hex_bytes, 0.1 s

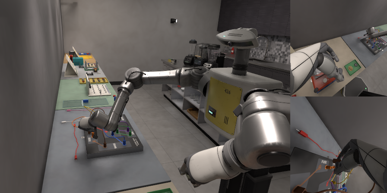R -307 623 1175, 8 71 70, -98 -7 19, 0, tips 18 38 122, 19 61 123, 7 48 68, -11 47 60. L 164 357 479, 23 73 65, 95 -31 2, 14, tips 16 -29 122, 18 -72 124, 7 -47 80, -11 -43 71. Base. Camera 759, 1 32 95, 100 -4 0

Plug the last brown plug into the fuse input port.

8017E790E81977680AFFF800800800800800800800800800800800800800800800800800800DD1800800800800800800800800800800800800800800800
